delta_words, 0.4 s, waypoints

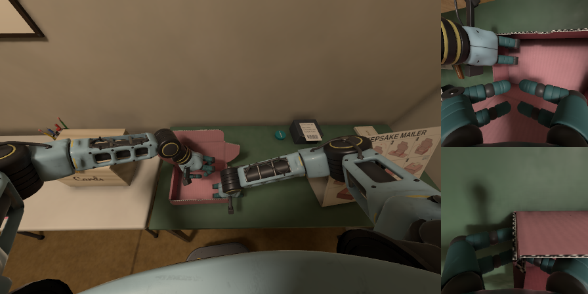R 33 694 244, -1 98 17, -100 0 -4, 7, tips 19 -7 104, 19 16 108, -19 16 108, -19 -6 104. L -58 581 283, 44 90 1, -90 44 -4, 10, tips 19 13 107, 19 -12 106, -19 -13 106, -19 12 106. Base. Head -8 55. Camera 702, 0 82 57, 100 0 0

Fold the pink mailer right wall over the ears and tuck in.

R down 3 away 1 tipaway 0 close 7t500503497i500489492m500489492r500506499 L right 78 down 7 away 25 tipaway 1 tipright 13 open 3t500501502i500498503m500498503r500503503 E500500
